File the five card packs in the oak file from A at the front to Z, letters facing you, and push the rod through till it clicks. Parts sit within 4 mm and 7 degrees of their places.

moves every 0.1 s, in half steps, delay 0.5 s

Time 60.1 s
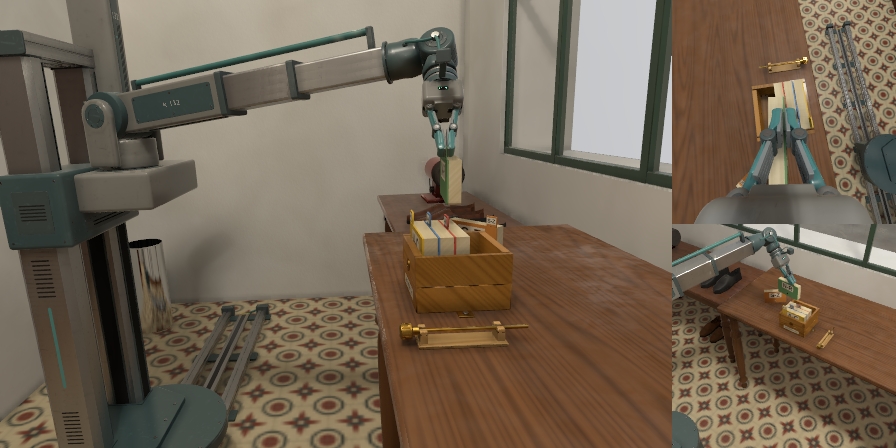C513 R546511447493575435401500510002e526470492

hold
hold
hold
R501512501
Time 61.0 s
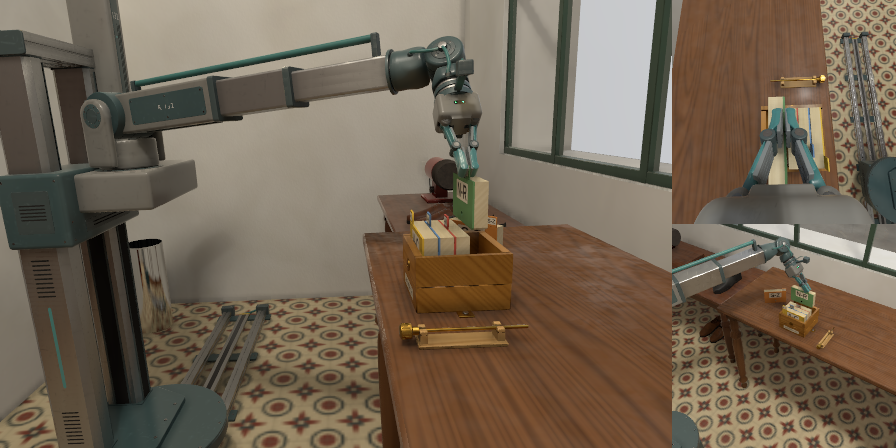C513 R549517432500575434400500500002e526476479

R496566501
R494566500
R496556501
R497544500
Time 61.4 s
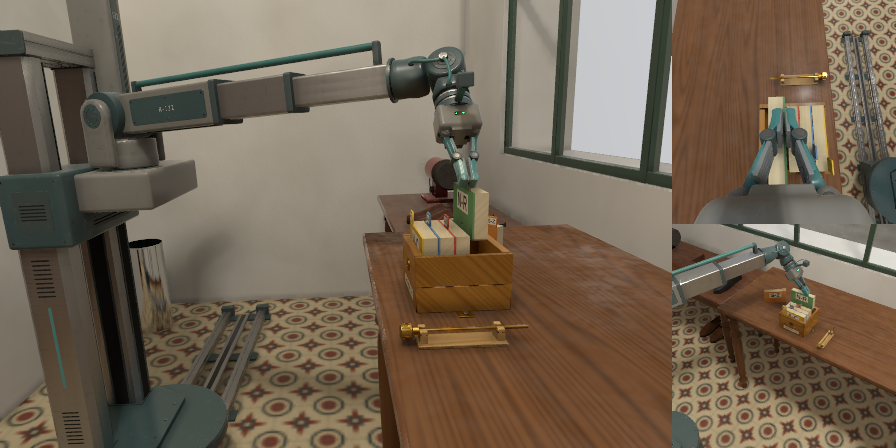C513 R550523432500575434400500500002e527481479

R497526500
hold
hold
R500502500
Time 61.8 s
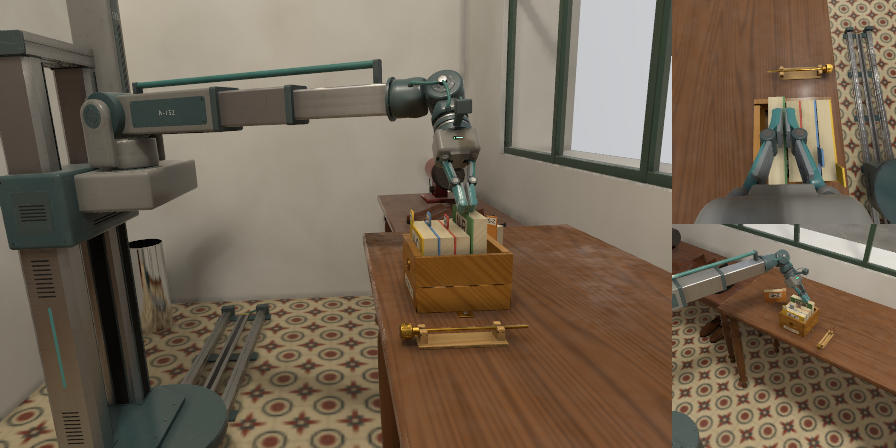C513 R549533432500575434400500500002e526490479

hold
hold
R500502500500500500510
R500502500500500500507
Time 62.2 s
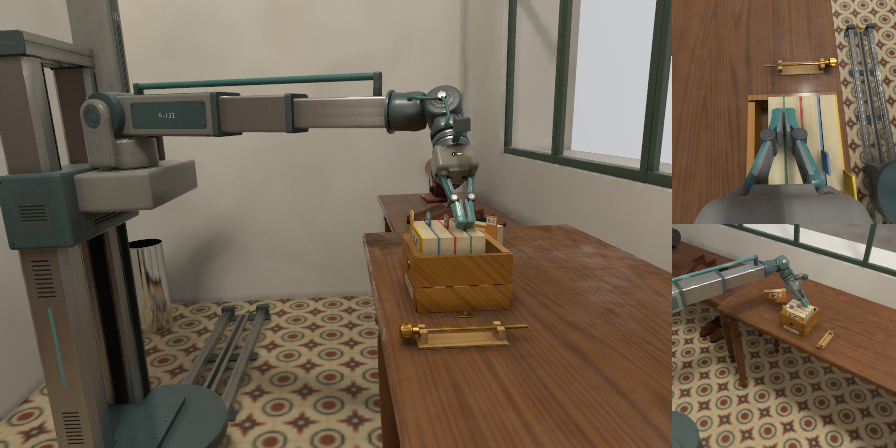C513 R549539432500575434400500500002e525495479

hold
hold
R500492500
R500478500500500497500
R506466514499496496500
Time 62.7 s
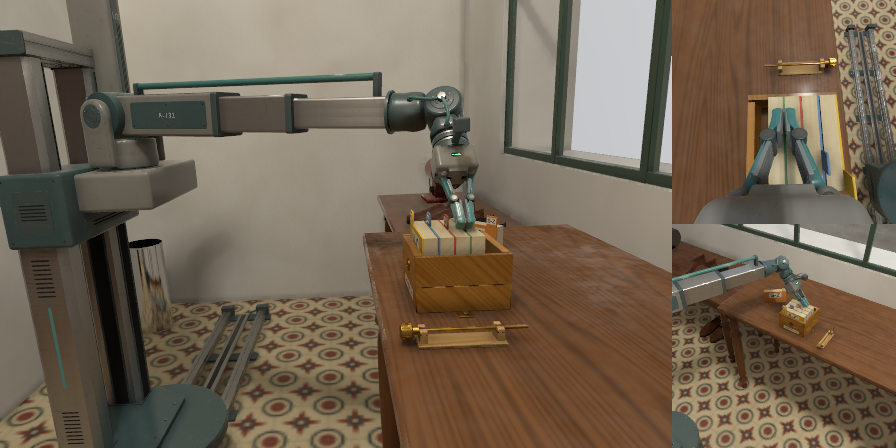C513 R549539432500575434400500500005e525495479

R516462538499488496500
R529470568499476496500
R538484593499468499500
R543500610499462499519
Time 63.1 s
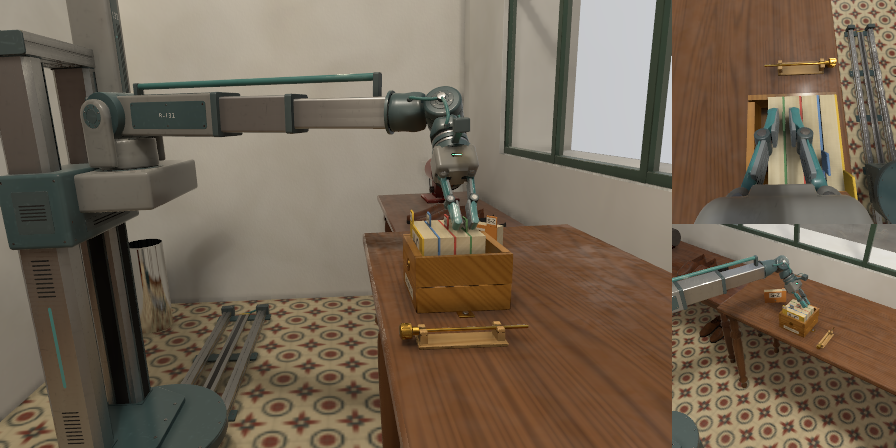C513 R549538432500575434400501500013e525495479

R549510621500458500500
R551514625499456501500
R551514625499456501500
R551514625497458500500
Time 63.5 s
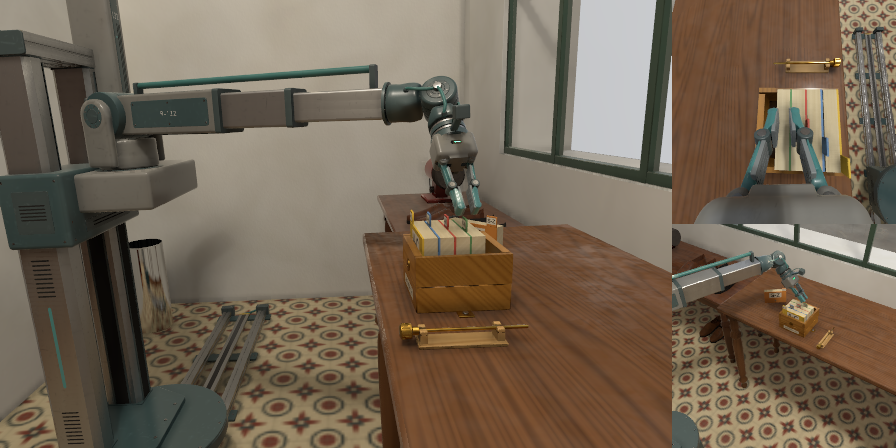C513 R551533438507575434400503493013e524491483

R551514625499458499500
R548516623499460499500
R545518617497462500500
R538522596499468501500
